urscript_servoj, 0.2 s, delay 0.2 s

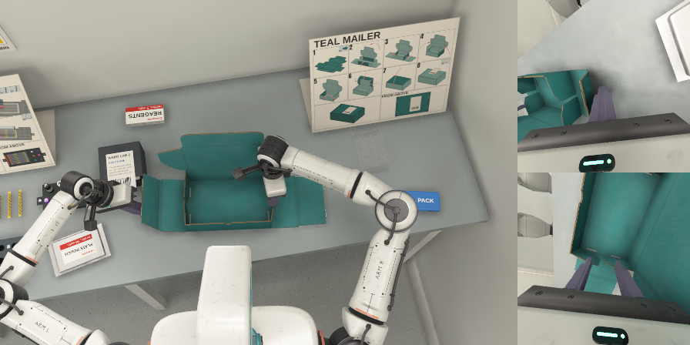R joints 112 25 -107 89 -70 83 -37, 484 -104 84, -1 0 -100, 99 12 -1, 55. L joints 83 63 -85 96 -68 76 -152, 466 244 23, -1 -47 -88, 2 88 -47, 0. Torso joints 296. Base. Camera -2 -46 1427, 38 -2 -93, -6 -100 0
servoj([1.9464, 0.4355, -1.8688, 1.5508, -1.2153, 1.4528, -0.6539]) # right
rq_move(146) # right
servoj([1.4561, 1.1054, -1.4814, 1.6728, -1.1911, 1.3177, -2.6539]) # left
rq_move(255) # left
set_torso([0.296])
set_base([0.000, 0.000, 0.0000])

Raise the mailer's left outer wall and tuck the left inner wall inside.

servoj([1.9283, 0.4354, -1.8810, 1.5529, -1.2264, 1.4359, -0.6534]) # right
rq_move(145) # right
servoj([1.4427, 1.0637, -1.4807, 1.6918, -1.2076, 1.2822, -2.6026]) # left
rq_move(254) # left
set_base([0.000, 0.000, 0.0004])
